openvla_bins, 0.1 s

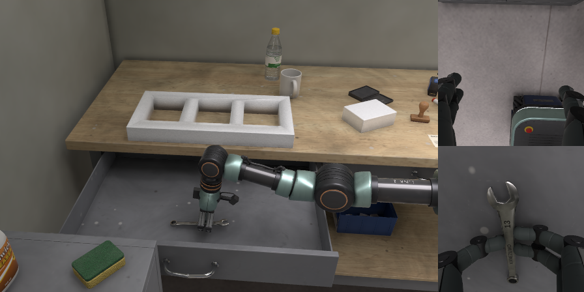R -39 233 1216, -10 81 57, -11 56 -82, 9, tips 0 -15 130, 12 11 130, -12 10 131. L 76 737 863, 0 83 56, 12 -55 82, 126, tips 0 75 145, 12 -74 147, -12 -74 147. Camera 1618, 0 -83 -56

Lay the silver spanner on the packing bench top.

128 127 127 128 128 128 0 128 128 128 128 128 128 128 128 128 128 128 128 128 128 128 255 128 128 128 128 128 128 128 128 128
